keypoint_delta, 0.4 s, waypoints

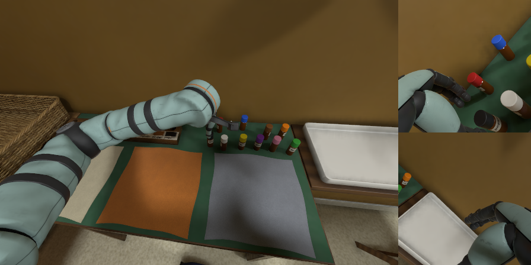R 418 209 127, 0 100 0, 19 0 98, 81, tips 13 -10 103, 18 89 104, 3 90 105. L 15 376 337, 0 100 0, -19 0 -98, 42, tips 13 -12 105, 18 -66 105, 4 -67 105. Base. Head 12 34. Camera 466, -4 76 65, 100 5 0

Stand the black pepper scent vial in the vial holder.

R500500500 L501532501500501497503500505t500500500i500500500m500500500 B500500500
